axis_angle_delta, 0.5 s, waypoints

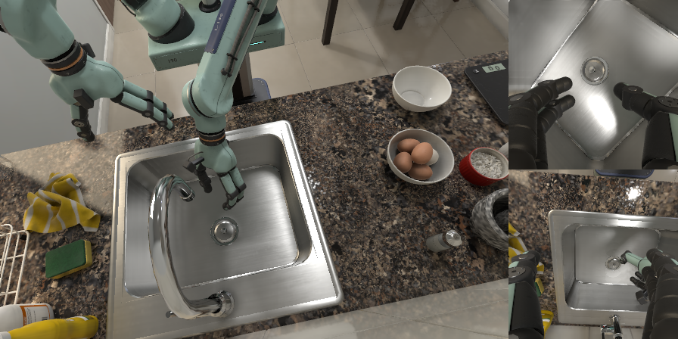R 642 -221 1111, 0 0 -100, 0 100 0, 152, tips 0 -92 177, 15 90 178, -15 90 178. L 761 -72 908, 39 -16 -91, -70 -69 -18, 60, tips 0 42 177, 15 -40 178, -15 -40 178. Camera 1033 31 1569, -44 1 -90, 19 98 -8

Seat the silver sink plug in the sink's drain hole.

done
